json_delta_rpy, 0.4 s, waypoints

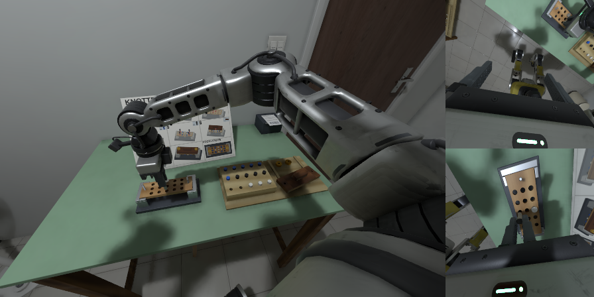R 457 -36 110, 0 0 -100, 94 -35 0, 13. L 304 156 407, 0 0 -100, 0 -100 0, 110. Base. Head -31 39. Camera 113 -44 470, 67 -40 -63, -52 -86 0

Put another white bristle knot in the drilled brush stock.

{"right": {"position": {"x": 0.2, "y": -0.9, "z": -3.6}, "grip": 0.00}, "left": {"position": {"x": 0.0, "y": 0.1, "z": 0.0}}, "base": {"forward": -0.2, "left": 0.0, "turn_left": 0.0}}
